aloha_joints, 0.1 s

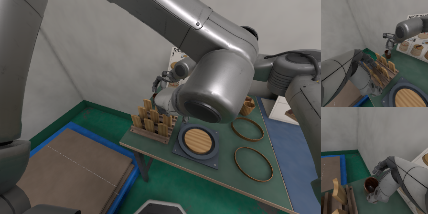R joints 92 37 -91 76 -78 35 -148, 675 87 87, -18 31 -93, 87 50 0, 67, tips 12 9 134, 25 92 136, 7 91 135, -11 43 71. L joints 129 32 -89 122 -84 95 -9, 408 -10 214, 27 -19 -94, -60 -80 -1, 67, tips 12 -9 134, 26 -92 136, 7 -92 136, -11 -44 71. Torso joints 592. Base. Head 6 43. Camera 137 9 495, 72 8 -69, 11 -99 0
[2.256, 0.553, -1.554, 2.130, -1.471, 1.657, -0.149, 0.64, 0.012, -0.009, 0.134, 0.026, -0.092, 0.136, 0.007, -0.092, 0.136, -0.011, -0.044, 0.071, 1.609, 0.651, -1.583, 1.325, -1.360, 0.602, -2.589, 0.64, 0.012, 0.009, 0.134, 0.025, 0.092, 0.136, 0.007, 0.091, 0.135, -0.011, 0.043, 0.071, 0.592, 0.000, 0.000, 0.000, 0.111, 0.759]

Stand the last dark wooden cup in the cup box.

[2.256, 0.553, -1.554, 2.131, -1.470, 1.657, -0.149, 0.65, 0.012, -0.009, 0.134, 0.026, -0.092, 0.136, 0.007, -0.092, 0.136, -0.011, -0.044, 0.071, 1.592, 0.643, -1.591, 1.323, -1.377, 0.584, -2.583, 0.56, 0.013, 0.013, 0.134, 0.025, 0.088, 0.136, 0.007, 0.086, 0.135, -0.011, 0.043, 0.070, 0.592, 0.000, 0.000, 0.000, 0.111, 0.759]
